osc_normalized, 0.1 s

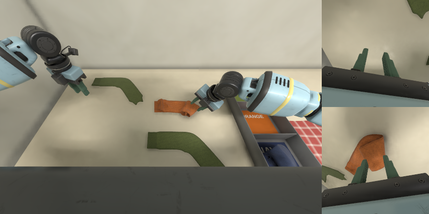R 523 -180 869, 26 29 -92, -63 -68 -38, 38. L 523 344 974, 1 -1 -100, -33 -94 1, 36. Base. Head 0 54. Camera 166 0 1346, 59 0 -81, 0 -100 0

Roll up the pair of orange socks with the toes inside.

[0.005, 0.000, -0.064, 0.009, -0.008, -0.030, 0.31, 0.000, 0.000, 0.000, 0.000, 0.000, 0.000, 0.34, 0.000, 0.000, 0.000, 0.000, 0.000]
